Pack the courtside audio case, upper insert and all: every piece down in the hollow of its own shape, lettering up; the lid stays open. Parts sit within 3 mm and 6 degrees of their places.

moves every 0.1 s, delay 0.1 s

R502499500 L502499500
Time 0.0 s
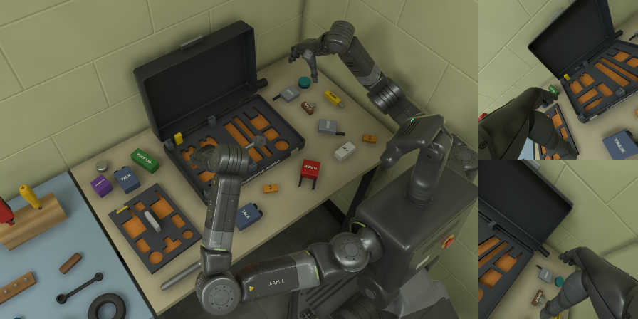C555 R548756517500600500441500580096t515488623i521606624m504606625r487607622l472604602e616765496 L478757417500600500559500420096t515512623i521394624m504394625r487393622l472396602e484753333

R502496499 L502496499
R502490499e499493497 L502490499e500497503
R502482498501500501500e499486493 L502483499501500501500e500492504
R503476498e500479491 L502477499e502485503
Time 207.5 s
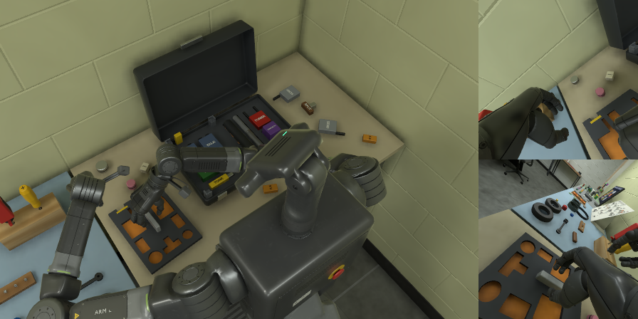C555 R429803405500600500423500437035t515522624i524572625m506572625r490540566l478539560e522767434 L392779410500600500559500419034t515478624i524429625m506429625r490460566l479461559e399743312

R502517501i500496500m500495500e501497504
R501513501t500504500i500496500m500495500e501498503
R501507500t500504500i500496500m500495500
Rt500504500i500496500m500495500
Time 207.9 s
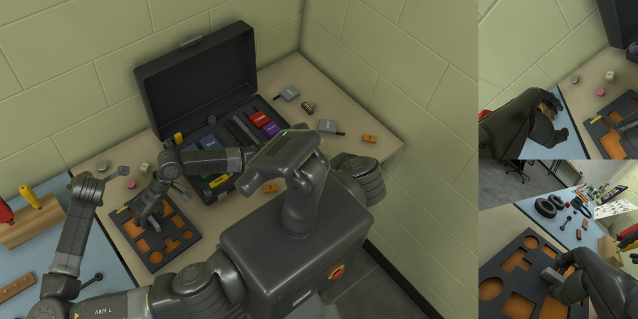C555 R429809405500600500423500436023t515527624i524566625m506565625r490540566l478539560e522766435 L392780410500600500559500419034t515478624i524429625m506429625r490460566l479461559e399743312

Rt500504500i500496500m500495500
Rt500504500i500496500m500495500
Rt500504500i500496500m500495500
Rt500504500i500496500m500500499
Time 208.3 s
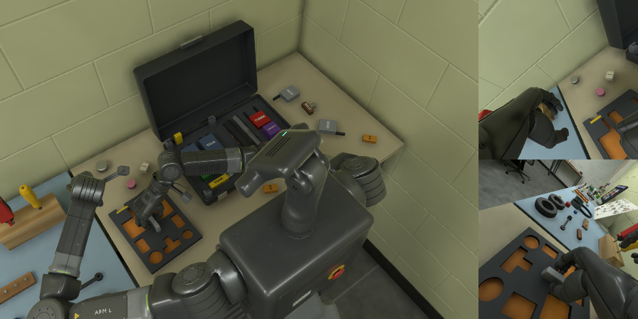C555 R429809405500600500423500436013t515532624i524561625m506560626r490540566l478539560e522766435 L392779410500600500559500419034t515478624i524429625m506429625r490460566l479461559e399743312

Rt500502500i500495500
Rt500499500i500495500m500501500 L502499500
Rt500505498i499498499m500496499r500500499
Rt501515495i498495497m499492497r500500497l501500498
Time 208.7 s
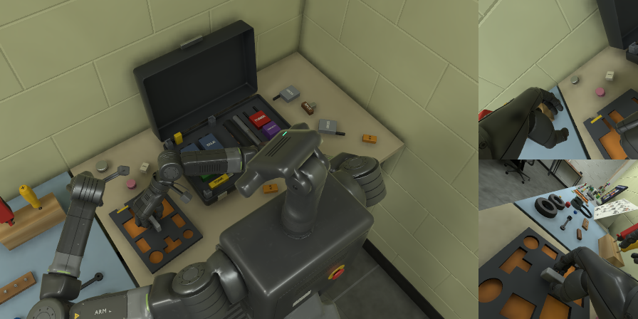C555 R429809405500600500423500436012t515532624i524558626m506560625r490540566l478539560e522766435 L392779410500600500559500419034t515478624i524429625m506429625r490460566l479461559e399743312

Rt502523491i498492496m499489495
R502495501t503523492i498490497r500500497l501500497
R502487502i499490497r500500497e499488509
R506476507t502521492r500500497l501500497e502482517
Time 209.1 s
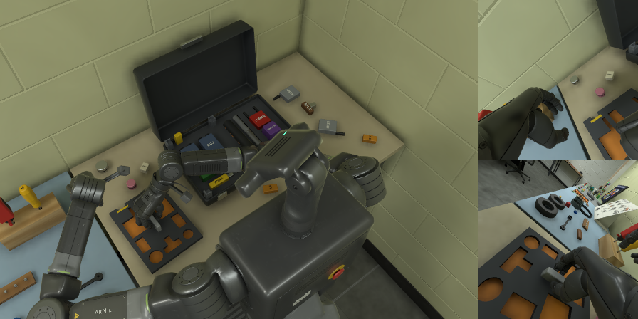C555 R429808405500600500423500436008t515535624i523559625m506559625r490540562l479539557e522765437 L392780410500600500559500419034t515478624i524429625m506429625r490460566l479461559e399743312

R513466517500501500500r500500497e509481522
R523461530500501500500i498489495r500500497l500500498
R531459543500502500500t502520492r500501497l500500498
R537468551
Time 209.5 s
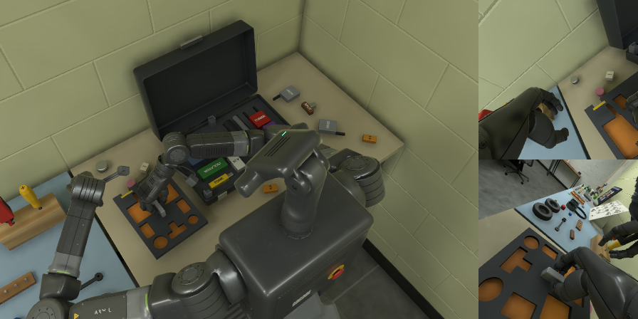C555 R435795414500600500422500437008t515535624i524559625m506559625r490540559l479539554e526759444 L392780410500600500559500419034t515478624i524429625m506429625r490460566l479461559e399743312

R539478555500502500500i498490496r500501498l500501498
R540488556e539499518
R540494556500502500500e538500514
R541498555r499501499l500501499e537498512
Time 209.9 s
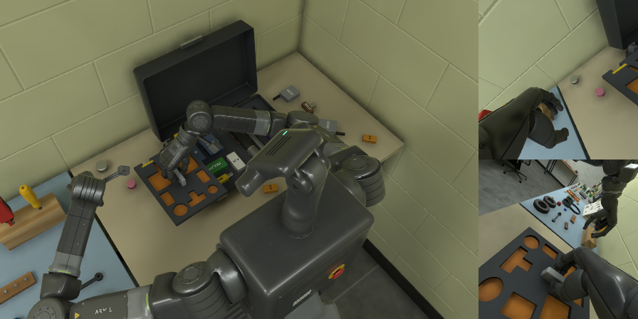C555 R453788440500600500421500439008t515535624i524559625m506559625r490541557l479540552e546756455 L392780410500600500559500419034t515478624i524429625m506429625r490460566l479461559e399743312

R540498555500501500500e535494511
R537499551500501500500e529494509
R532499545500502500500m500489495r500502499l500501499e523493507
R523498531
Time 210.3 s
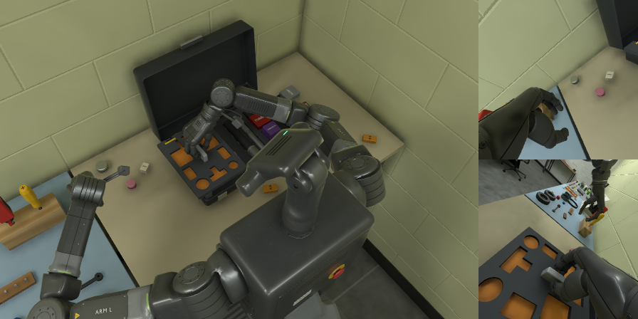C555 R468788461499600500420499441008t515535624i524559625m506559625r490542556l478542551e559754459 L392780410500600500559500419034t515478624i524429625m506429625r490460566l479461559e399743312

R514498518
R506498506
R502498501
hold
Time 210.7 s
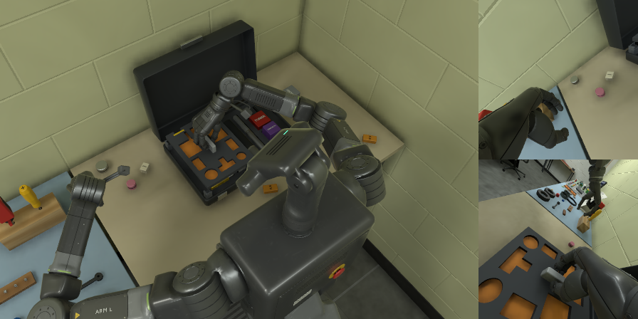C555 R471788466499600500419500441008t515535624i524559625m507559625r490543555l478542551e561753460 L392780410500600500559500419034t515478624i524429625m506429625r490460566l479461559e399743312

hold
hold
hold
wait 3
R500503499500501500500
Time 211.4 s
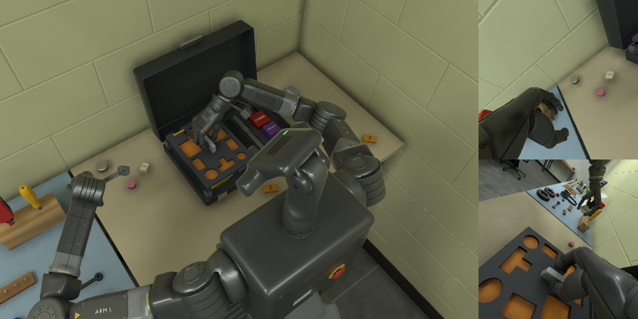C555 R471788466500600500419500441008t515535624i524559625m507559625r490543555l478542551e561753460 L392780410500600500559500419034t515478624i524429625m506429625r490460566l479461559e399743312

R499506499
R500505499
hold
hold
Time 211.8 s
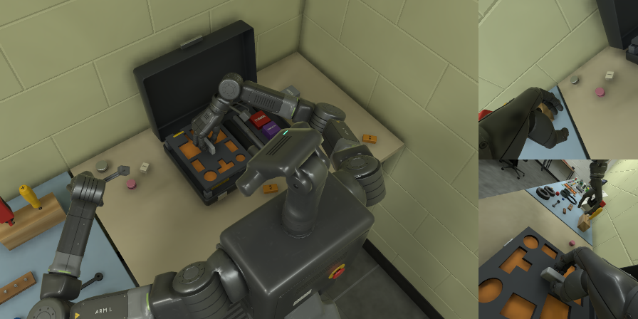C555 R470790465500600500419500442008t515535624i524559625m507559625r490543555l478542551e561754459 L392780410500600500559500419034t515478624i524429625m506429625r490460566l479461559e399743312

hold
hold
R502499500
R503501501500501500500
R503502502
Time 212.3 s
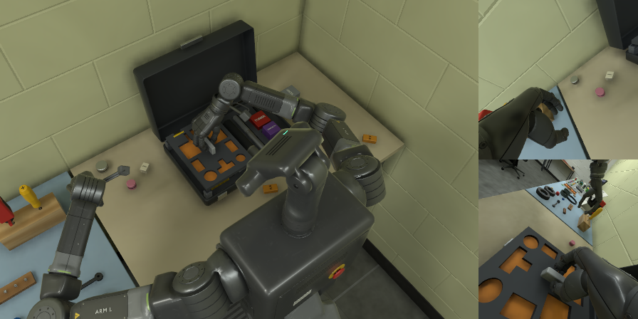C555 R471791466500600500418500442008t515535624i524559625m507559625r490543555l478542551e561754459 L392780410500600500559500419034t515478624i524429625m506429625r490460566l479461559e399743312

R501502502500499500500
R499501501
R498500499500500500500
R499500497500502500500
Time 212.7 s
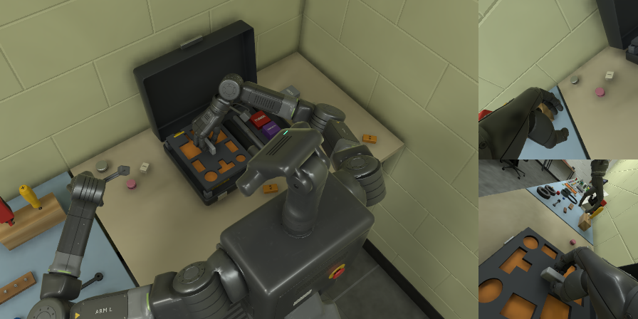C555 R470792466500600500419500442008t515535624i524559625m507559625r490543555l478542551e560755459 L392780410500600500559500419034t515478624i524429625m506429625r490460566l479461559e399743312

R501500496500502500500
R503500497
R505501499501499500500
R505501500500498500500
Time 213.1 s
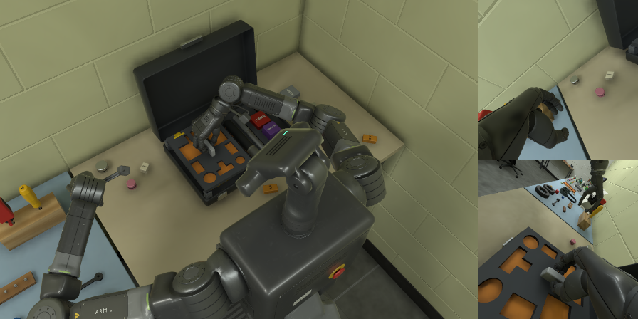C555 R471793465500600500418500443008t515535624i524559625m507559625r490543555l478542551e561755459 L392780410500600500559500419034t515478624i524429625m506429625r490460566l479461559e399743312

R503501502500498500500
R501500503
R499500502500501500500
R498500500500503500500
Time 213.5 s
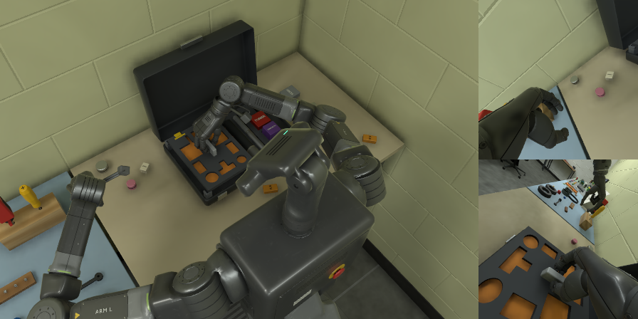C555 R471794466500600500419500442008t515535624i524559625m507559625r490543555l478542551e561756459 L392780410500600500559500419034t515478624i524429625m506429625r490460566l479461559e399743312

R498500498
R499500497
R501500497500498501500
R503501498t503520492m498488494
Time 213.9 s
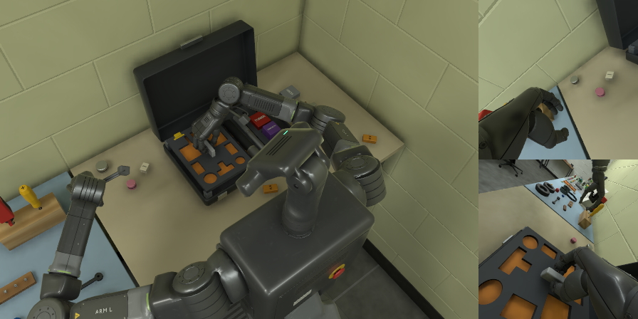C555 R470795466500600500418500443008t515535624i524558625m507559625r490543555l478542551e561756458 L392780410500600500559500419034t515478624i524429625m506429625r490460566l479461559e399743312

R503501499500499500500
R502500500
hold
R501499501
R501499501500501500500
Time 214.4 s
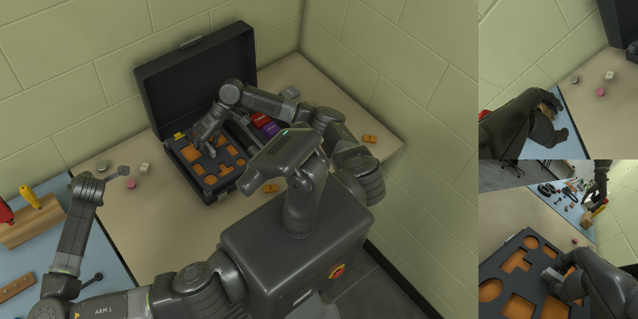C555 R471796466500600500419500442008t515535624i524558625m506558625r490543555l478542551e561756458 L392780410500600500559500419034t515478624i524429625m506429625r490460566l479461559e399743312

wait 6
R502500500t502512496i499494498m500493497
R502501500t500502500i500499500m500499500
Rt500499500i500501500m500501500
R502500500t500499500i500502500m500501500
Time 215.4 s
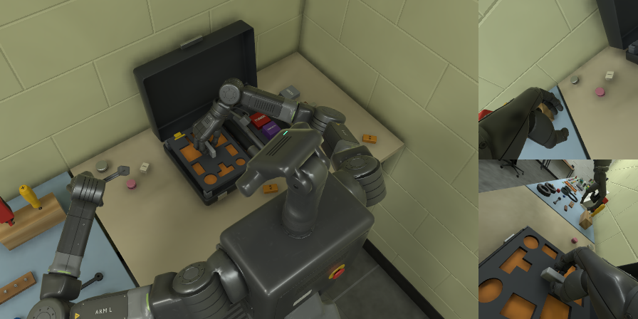C555 R471796466500600500418500443011t515533624i524560625m506560625r490543555l478542551e561757458 L392779410500600500559500419034t515478624i524429625m506429625r490460566l479461559e399743312

R501499500t500498500i500502500m500502500
R501497500t500498500i500502500m500502500
R501488500i500502500m500502500
R502479499t500498500m500502500r500499502l500499501
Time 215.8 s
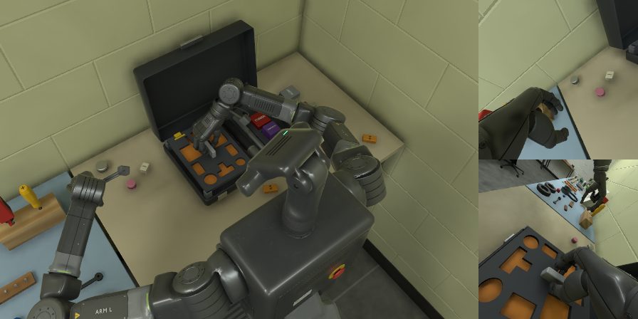C555 R471794466500600500418500443016t515531624i524562625m506562625r490543555l478542551e561756458 L392780410500600500559500419034t515478624i524429625m506429625r490460566l479461559e399743312

R501478499r500498504l500499503
R501484499i500501500m500501500r500497505l501498506
R501491500t500499500m500501500r500499506l501499504
hold
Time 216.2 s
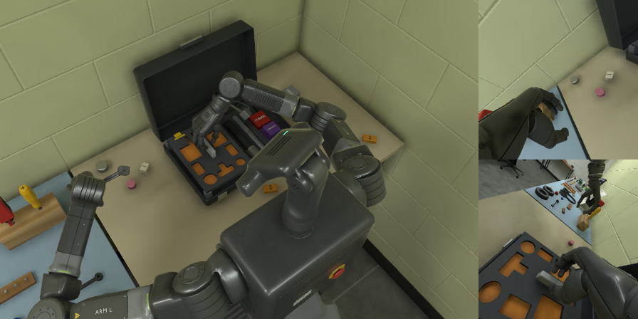C555 R471788466500600500418500443018t515530624i524563625m506564625r490540561l478540556e561753460 L392779410500600500559500419034t515478624i524429625m506429625r490460566l479461559e399743312

Rr500501503l500500502
R501499499r500500502
Rr500500502
R502496500l500500501 L501499501t500506500i500494500m500494500
R505492502500502500500r500499501 L500499505t500511500i500488500m500488500
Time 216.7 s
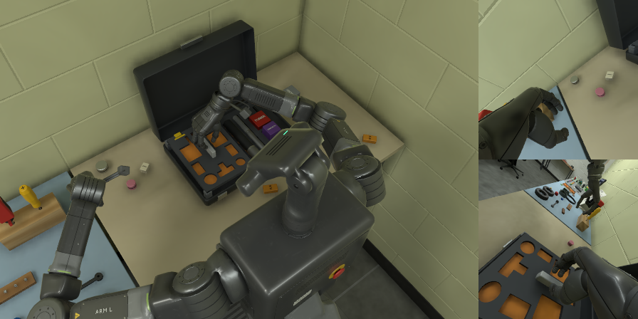C555 R471788466500600500418500443019t515530624i524564625m506564625r490541565l478540558e561753460 L392780410500600500559500419034t515478624i524429625m506429625r490460566l479461559e399743312

R513486509500507501500r500499501l501500501 L497499516t500512500i500488500m500488500
R525481518500514501500 L493498531
R538482528500521500500i499501500 L490504547
R547488534500526500500l500499501e550490501 L488513558
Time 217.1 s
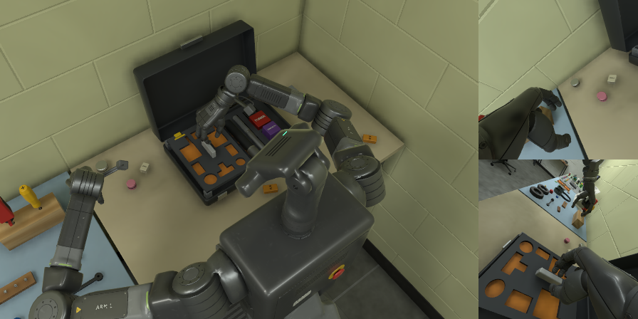C555 R477782471500600500411500454019t515529624i524564625m506564625r490540566l479540559e571751461 L389780419501600500559500419059t515490624i524416625m506416625r490460566l479461559e400745324

R552493538500529500500 L485525564500501501500
R553497539500530500500 L484535566e519508565
R549498536500528500500 L485542561500500501500
R541499530500523500500 L487543552
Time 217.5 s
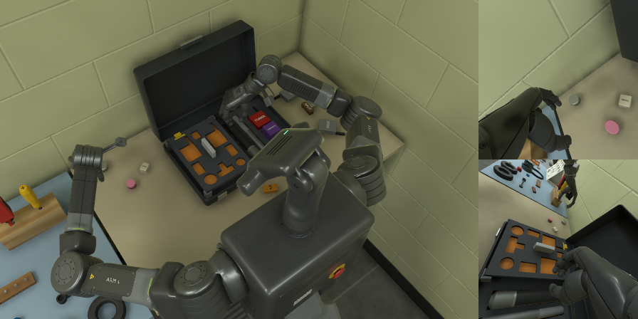C555 R498780487500600500400500494020t515529624i523565625m506564625r490540566l479539559e593747459 L383792445501600499558499419060t515491624i524415625m506415625r490460566l479461559e407749350

R529499520500517500500 L490538537
R517499511500510500500 L494528520
R507498503500504500500 L496516507
L498508501
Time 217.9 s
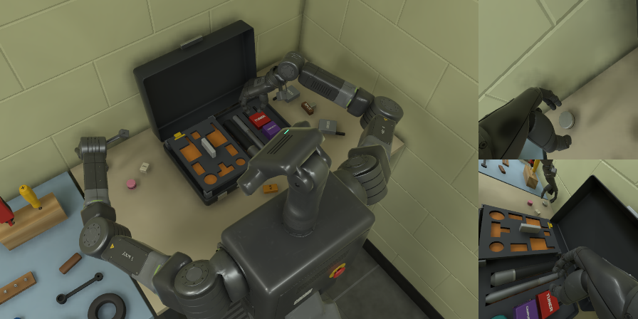C555 R509780495500600500401500515020t515529624i523565625m506564625r490540566l479539559e600745456 L380805459500600499558499419061t515491624i524415625m506415625r490460566l479461559e416751364

hold
hold
hold
hold
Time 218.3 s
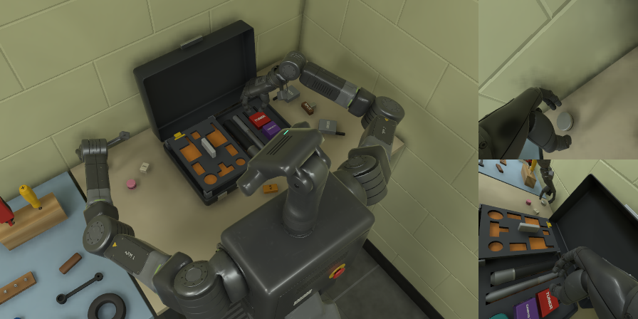C555 R509779495500600500401500515020t515529624i523565625m506564625r490540566l479539559e600745456 L379807459500600500559500419061t515491624i524415625m506415625r490460566l479461559e416751364

hold
R499499498 L499498498
R498498498 L498498497
hold
R499498498
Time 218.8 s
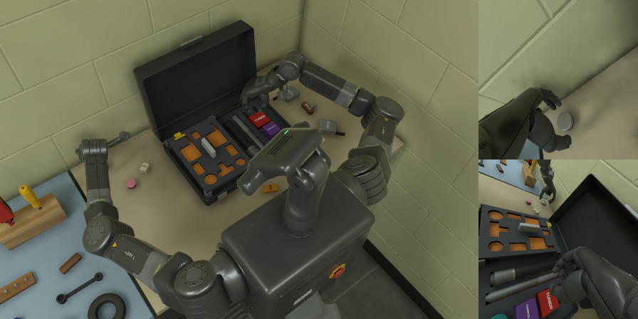C555 R509779495500600500401500515020t515529624i523565625m506564625r490540566l479539559e599745457 L379807459500600500559500419061t515491624i524415625m506415625r490460566l479461559e416751364

hold
hold
L500505499t500497500i500502500m500502500
L500510499t500494500i500505500m500505500
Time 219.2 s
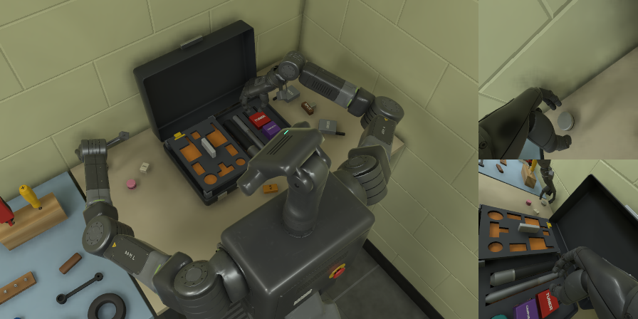C555 R508779495500600500401500515020t515529624i523565625m506564625r490540566l479539559e599745457 L379807459500600500559500419060t515490624i524416625m506416625r490460566l479461559e416751364

L500511499i500505500
L500507500t500495500i500505500m500505500
L500504499t500496500i500505500m500505500
Lt500496500i500505500m500505500
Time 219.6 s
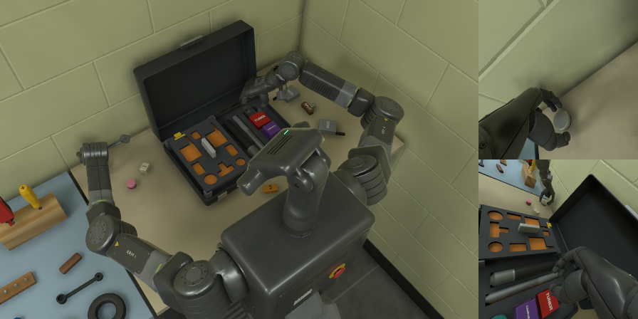C555 R508779495500600500401500515020t515529624i523565625m506564625r490540566l479539559e599745457 L379811459500600500559500419048t515485624i524422625m506421625r490460566l479461559e417752365

Lt500496500i500505500m500504500
Lt500496500i500505500m500505500
Lt500496500i500505500m500504500
Lt500496500i500505500m500504500
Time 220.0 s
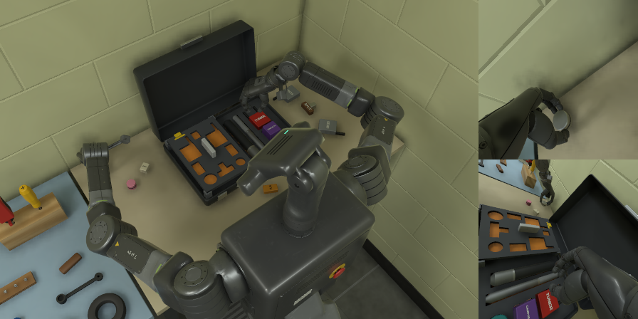C555 R508779495500600500401500515020t515529624i523565625m506564625r490540566l479539559e599745457 L379811459500600500559500419037t515480624i524429625m506428625r490460566l479461559e417752365

Lt500501500i499500500m500505500
Lt500495499i499502499m500501499
Lt501487497i499505498m500504498r500500498l500500498
Lt502479495i499509498m500507497r500500497
Lt502480495i499509498r500500497l501500497
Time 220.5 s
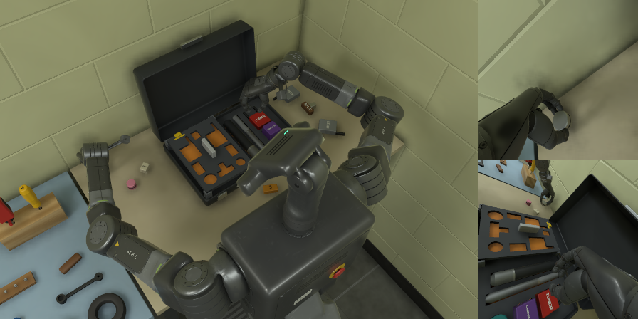C555 R508779495500600500401500515020t515529624i523565625m506564625r490540566l479539559e599745457 L379811459500600500559500419033t515478624i523430625m506429625r490460564l478461558e417752365

L501494498i499510498m500509497r500500497
L503486498r500500497l501499498
L511475497r500500497l500500498
L524465493r500500497l500500498
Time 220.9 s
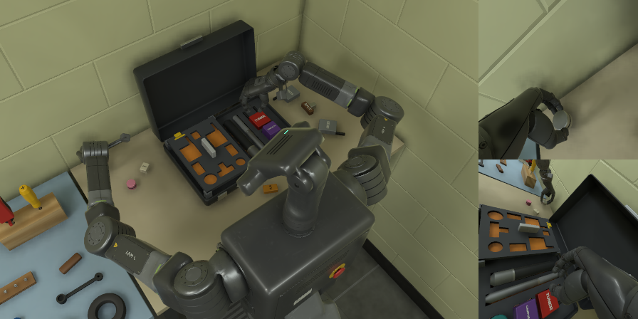C555 R508779495500600500401500515020t515529624i523565625m506564625r490540566l479539559e599745457 L381807459500600500559500419033t515477624i524430625m507429625r490460561l479460555e415752363

L542461489e485496479
L557463486r500499497l500499498
L568472484
L571485483
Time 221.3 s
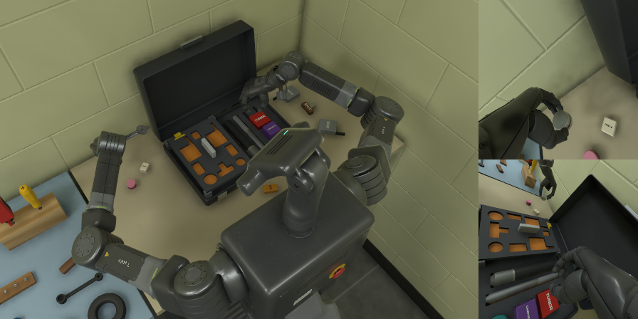C555 R508779495500600500401500515020t515529624i523565625m506564625r490540566l479539559e599745457 L402792454499600500559501419033t515477624i524430625m507429625r490459557l479460553e411752355

L572495483r499499499l500499498
L572499484500501499500e508512504
L572499484e511511509
L573500483r500499499
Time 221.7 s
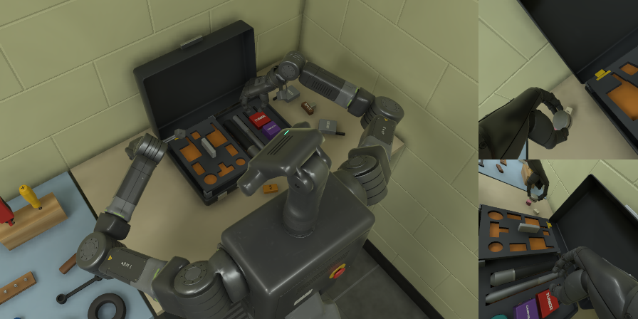C555 R508780495500600500401500515020t515529624i523565625m506564625r490540566l479539559e599746457 L431791448500600501558501419033t515477624i524430625m507429625r490458556l478459551e414757355

L572499483
L572500483
L567499484
L558499486e525509522
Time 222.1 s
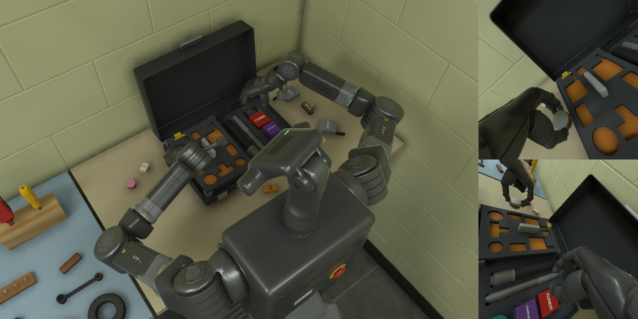C555 R509779495500600500401500515020t515529624i523565625m506564625r490540566l479539559e599746457 L460791442500600501558501419033t515477624i524430625m507429625r490457556l478459551e423763363

L544499489
L525499493
L511499496
hold
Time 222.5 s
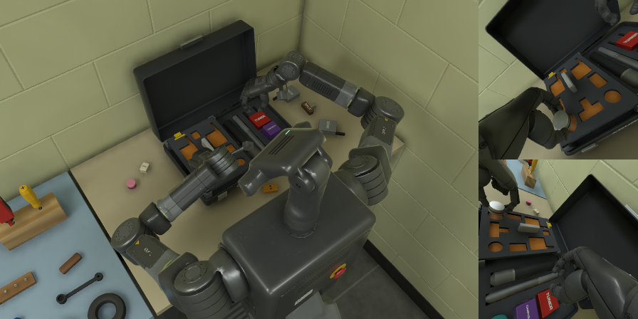C555 R509779495500600500401500515020t515529624i523565625m506564625r490540566l479539559e599746457 L473791439500600500558500419033t515477624i524430625m507429625r490457556l478459551e429765368

hold
hold
hold
L501503500
L501507500
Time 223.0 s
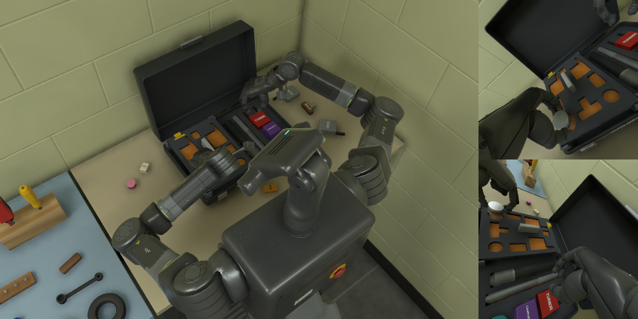C555 R508779495500600500401500515020t515529624i523565625m506564625r490540566l479539559e599746457 L473791439500600500558500419033t515477624i524430625m507429625r490457556l478459551e429765368

L501506499
hold
hold
hold
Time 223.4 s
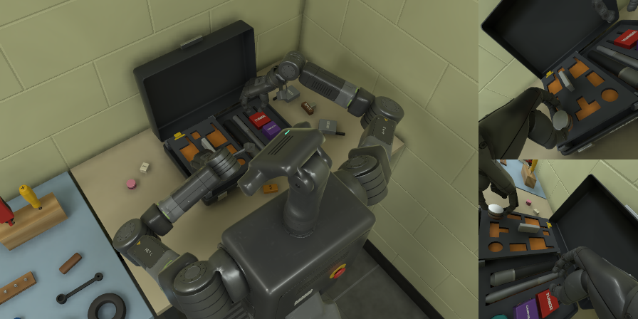C555 R508779495500600500401500515020t515529624i523565625m506564625r490540566l479539559e599746457 L473793439500600500558500419033t515477624i524430625m507429625r490457556l478459551e430766368

hold
L500500499
L499502498
L498504498
L499505498
L500505499
